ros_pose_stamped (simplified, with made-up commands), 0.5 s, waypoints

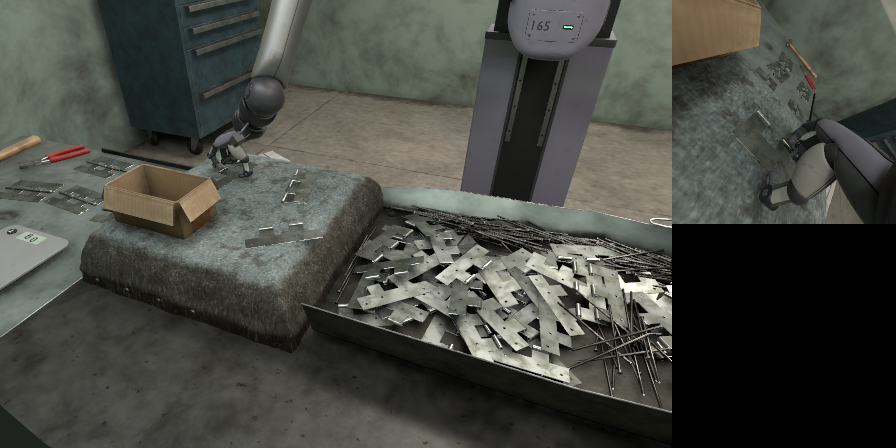R 376 -545 96, 0 0 -100, -13 -99 0, 26, tips 13 13 91, 13 67 90, 5 36 55, -8 34 50. Camera 1054 -22 518, -77 -33 -55, -39 92 0
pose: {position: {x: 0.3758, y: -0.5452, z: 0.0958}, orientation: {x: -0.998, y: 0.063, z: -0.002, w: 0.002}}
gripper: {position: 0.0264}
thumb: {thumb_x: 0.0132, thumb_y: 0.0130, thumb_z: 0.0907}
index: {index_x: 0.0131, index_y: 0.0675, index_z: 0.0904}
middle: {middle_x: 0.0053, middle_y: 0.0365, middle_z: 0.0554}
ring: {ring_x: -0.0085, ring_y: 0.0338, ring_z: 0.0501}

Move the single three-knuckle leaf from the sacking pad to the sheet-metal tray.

pose: {position: {x: 0.3764, y: -0.5407, z: 0.1213}, orientation: {x: -0.998, y: 0.055, z: 0.000, w: 0.003}}
gripper: {position: 0.0115}
thumb: {thumb_x: 0.0142, thumb_y: 0.0266, thumb_z: 0.0875}
index: {index_x: 0.0149, index_y: 0.0541, index_z: 0.0870}
middle: {middle_x: 0.0053, middle_y: 0.0375, middle_z: 0.0526}
ring: {ring_x: -0.0084, ring_y: 0.0348, ring_z: 0.0474}
